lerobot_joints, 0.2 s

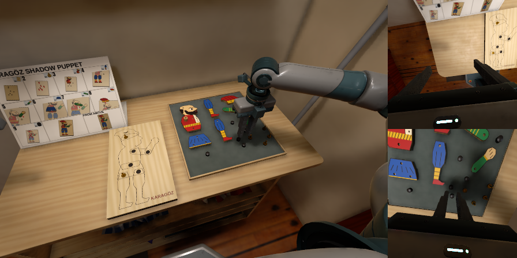R joints 73 62 -80 120 81 -90 57, 505 -334 70, 0 1 -100, 0 -100 -1, 24. L joints 104 64 -83 107 -78 107 -135, 529 409 296, 0 0 -100, 0 -100 0, 128. Torso joints 629. Base. Head -16 49. Camera 130 -21 602, 63 -18 -75, -28 -96 0
{"right_j1.pos": 73.5, "right_j2.pos": 61.8, "right_j3.pos": -79.7, "right_j4.pos": 119.8, "right_j5.pos": 81.2, "right_j6.pos": -89.7, "right_j7.pos": 57.3, "right_grip.pos": 18, "left_j1.pos": 104.1, "left_j2.pos": 64.4, "left_j3.pos": -82.7, "left_j4.pos": 107.2, "left_j5.pos": -77.9, "left_j6.pos": 107.1, "left_j7.pos": -135.1, "left_grip.pos": 100, "t1.pos": 629.2, "forward.pos": 0.0, "left.pos": 0.0, "turn_left.pos": 0.0, "pan.pos": -16.0, "tilt.pos": 48.7}

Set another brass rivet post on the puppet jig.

{"right_j1.pos": 72.0, "right_j2.pos": 65.7, "right_j3.pos": -79.6, "right_j4.pos": 117.2, "right_j5.pos": 80.6, "right_j6.pos": -87.7, "right_j7.pos": 51.1, "right_grip.pos": 18, "left_j1.pos": 104.1, "left_j2.pos": 64.4, "left_j3.pos": -82.8, "left_j4.pos": 107.1, "left_j5.pos": -77.9, "left_j6.pos": 107.1, "left_j7.pos": -135.1, "left_grip.pos": 100, "t1.pos": 629.2, "forward.pos": 0.1, "left.pos": 0.0, "turn_left.pos": 0.0, "pan.pos": -16.0, "tilt.pos": 48.6}
